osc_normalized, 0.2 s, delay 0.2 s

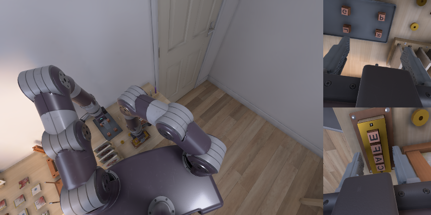R 333 42 49, 1 -2 -100, 91 42 0, 54. L 452 233 172, 0 0 -100, -90 -43 0, 94. Base. Camera 10 -17 902, 51 -15 -85, -28 -96 0

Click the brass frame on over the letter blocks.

[-0.107, -0.121, 0.225, 0.002, 0.006, 0.000, -0.15, -0.002, 0.000, 0.001, 0.000, 0.000, 0.000, -1.00, 0.000, 0.000, 0.000]
